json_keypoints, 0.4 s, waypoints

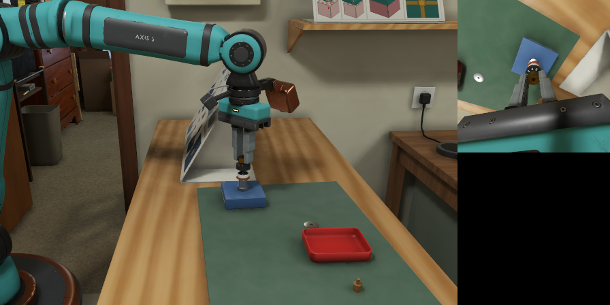R 785 6 116, 1 0 -100, -81 58 0, 20. Base. Camera 902 -863 450, -16 92 -35, 99 17 0
{"arm": {"points": [784.4, 5.7, 236.3, 801.5, -6.2, 116.4, 768.6, 17.4, 116.2]}, "base": [0.0, 0.0, 0.000]}

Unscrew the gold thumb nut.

{"arm": {"points": [784.7, 3.9, 235.5, 806.4, -12.8, 115.3, 762.7, 21.9, 115.6]}, "base": [-0.7, 0.0, 0.000]}
